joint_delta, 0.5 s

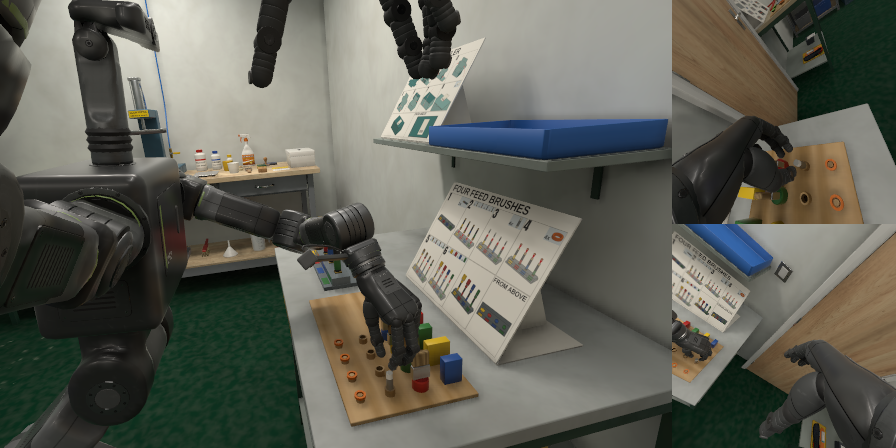R joints 154 72 -85 94 -81 115 -156, 325 -424 497, 1 0 -100, 100 -1 1, 96, tips 15 -12 123, 21 106 124, 4 106 125, -13 107 122, -28 104 102. L joints 68 -4 -69 85 51 -73 15, 427 -206 84, 0 0 -100, -43 90 0, 19, tips 15 -29 125, 24 -64 126, 6 -64 126, -10 -40 66, -22 -39 60. Torso joints 252. Base. Camera 255 -701 462, 19 94 -28, 97 -22 -7

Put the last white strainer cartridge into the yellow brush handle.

R498502499502500498500500 L505515448490510553515489t500493500i500506500m500506500r500500500l500500500 T501 B500500500
